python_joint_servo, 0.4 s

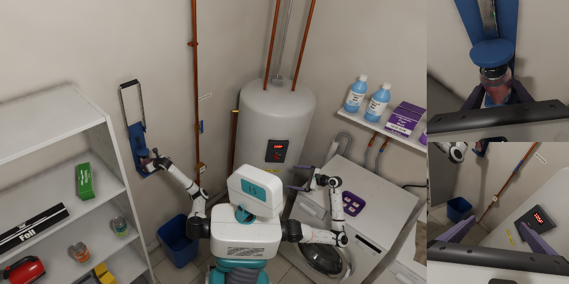R joints 12 62 27 109 -69 83 -59, 453 -326 1054, 53 72 -45, 83 -36 42, 128. L joints 65 -3 41 105 137 87 -20, 527 600 1057, 54 64 -55, 76 -65 0, 64. Torso joints 269. Camera -705 155 2290, 76 1 -64, 3 -100 2
right.servo_j([0.209, 1.086, 0.480, 1.907, -1.201, 1.442, -1.033])
right.gripper.move(0.128)
left.servo_j([1.140, -0.050, 0.717, 1.831, 2.385, 1.521, -0.349])
left.gripper.move(0.064)
torso.move(0.269)

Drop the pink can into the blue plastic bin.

right.servo_j([0.210, 1.087, 0.479, 1.907, -1.201, 1.441, -1.033])
left.servo_j([1.043, -0.198, 0.629, 2.074, 2.244, 1.615, -0.345])
left.gripper.move(0.060)
